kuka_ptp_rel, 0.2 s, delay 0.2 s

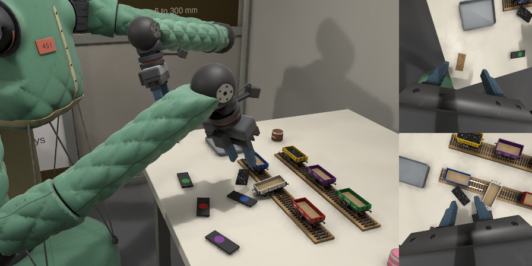R joints 41 43 -29 111 -113 95 -21, 780 -259 69, 27 35 -90, 89 -45 9, 40. L joints 79 22 -81 131 68 -102 113, 538 -80 102, 29 -6 -95, 15 -98 11, 75. Torso joints 558. Camera 871 -1019 471, -22 88 -41, 97 25 1

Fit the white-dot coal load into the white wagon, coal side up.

R: PTP_REL {A1 1.25, A2 0.12, A3 -1.30, A4 -1.63, A5 2.67, A6 1.42, A7 -8.01}
